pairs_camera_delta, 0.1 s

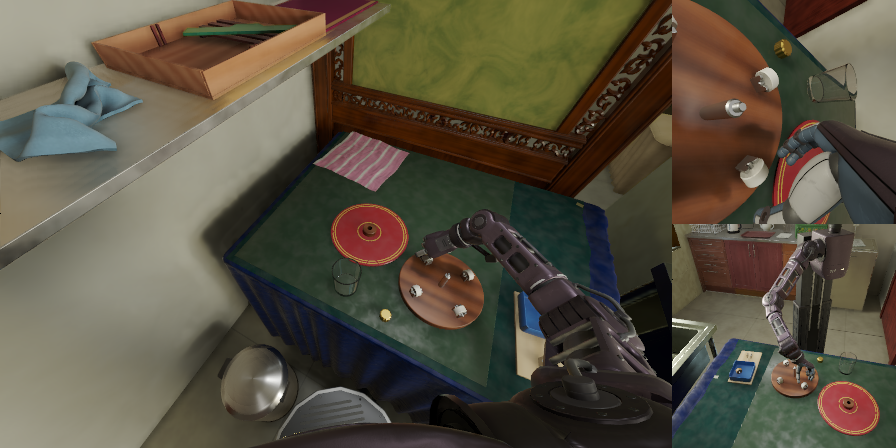R 284 80 756, 11 16 98, -92 38 4, 54, tips 13 6 104, 20 73 106, 6 73 105, -8 34 55, -18 33 50. Base. Camera 725, 0 -62 -78

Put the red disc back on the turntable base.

position x=-12 y=-32 z=-26 rotation rx=+0.0 ry=+2.7 rz=+7.5 grip=+4 thumb thumb_x=+0 thumb_y=-2 thumb_z=+0 index index_x=+0 index_y=+2 index_z=+0 middle middle_x=+0 middle_y=+2 middle_z=+0 ring ring_x=+0 ring_y=+0 ring_z=+0 little little_x=+0 little_y=+0 little_z=+0
